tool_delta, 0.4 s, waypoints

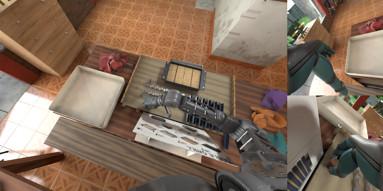R 43 676 191, 1 100 0, -96 1 28, 20, tips 15 28 124, 24 63 125, 6 64 125, -10 40 63. L -528 336 73, 0 100 0, 26 0 -97, 96, tips 15 12 123, 21 -106 124, 4 -106 125, -13 -107 122. Base. Head -15 68. Camera 1562, 0 93 37, 100 0 0

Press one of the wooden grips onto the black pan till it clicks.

R496495435500500500485t501513497i499493498m500492497r500500496 L500500500 B500500500
